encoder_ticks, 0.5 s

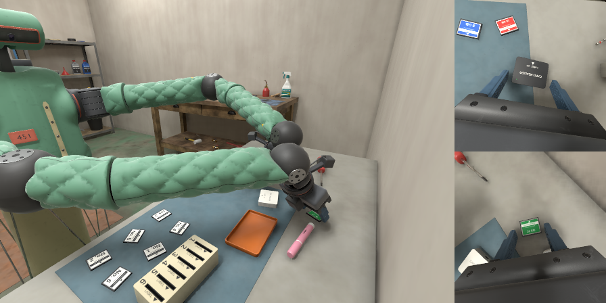R joints 86 -5 -85 40 -83 58 -24, 1050 275 22, 24 52 -82, 91 -43 0, 56. L joints 100 40 -110 76 -69 110 -161, 834 352 25, -52 15 -84, 27 96 0, 86. Torso joints 537. Camera 1121 -255 393, -51 78 -38, 84 54 -1
3029,1995,1086,2504,1098,2704,1772,56,3190,2502,795,2918,1263,3296,222,86,537

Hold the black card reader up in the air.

3023,1981,1089,2480,1102,2704,1753,16,3185,2506,795,2925,1261,3293,225,46,537
